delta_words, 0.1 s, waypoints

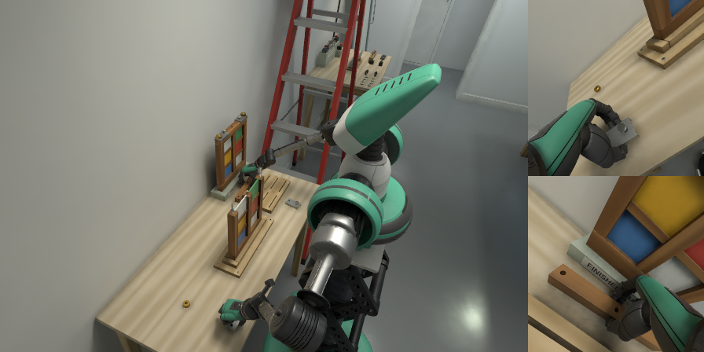R -25 1134 1359, -1 100 0, -94 -1 35, 25, tips 15 26 124, 24 66 125, 6 66 125, -10 40 61, -21 40 55. L -44 1144 622, 0 100 0, 90 0 -44, 32, tips 14 -22 124, 23 -69 125, 6 -69 124, -10 -43 56, -22 -41 51. Base. Camera 1158, 3 62 78, 100 -5 0

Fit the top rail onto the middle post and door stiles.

R up 9 near 1 tipaway 0 close 14t502520495i499489497m499493497r500501496l500501497 L down 1 tipaway 0 close 14t501480495i499510497m499508497r500500500l501501501 B500500500
